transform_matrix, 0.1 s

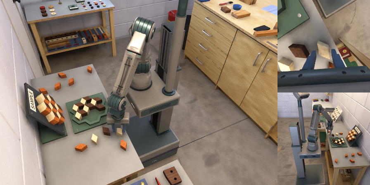R 336 324 41, 0 0 -100, -91 41 0, 42. Base. Camera 532 963 993, -31 -64 -71, -91 42 2
matrix: -0.411 -0.912 -0.002 0.336 -0.912 0.411 -0.003 0.324 0.004 0.001 -1.000 0.041; gripper: 0.042
base: 0.000 0.000 0.000

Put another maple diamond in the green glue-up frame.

matrix: -0.411 -0.912 0.004 0.335 -0.912 0.411 0.003 0.323 -0.004 -0.003 -1.000 0.036
